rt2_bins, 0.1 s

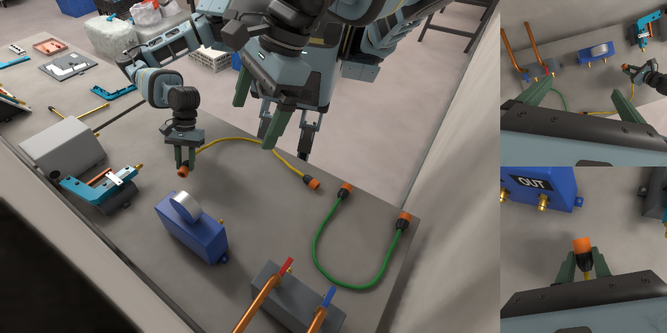R 516 -180 81, 47 10 -88, 20 -98 0, 31. L 614 99 426, 26 -24 -94, -68 -73 0, 110. Base. Camera 940 237 718, -59 -27 -76, -39 92 -3

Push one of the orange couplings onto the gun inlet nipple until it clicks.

0 125 111 126 128 128 113 255 128 128 128 128 128 128 0 128 128 128
